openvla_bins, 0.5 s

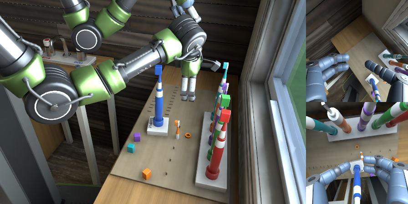R 121 -20 759, 8 82 56, -28 56 -78, 26, tips 0 -22 130, 12 21 131, -12 21 131. L 124 -281 842, 28 52 81, 52 62 -58, 33, tips 0 25 129, 12 -25 130, -12 -25 131. Base. Camera 623, 1 -80 -60

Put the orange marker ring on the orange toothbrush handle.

134 195 180 133 116 136 53 128 128 128 128 128 128 128 128 128 128 128 128 128 128 128 67 128 128 128 128 128 128 128 128 128 128 128 128
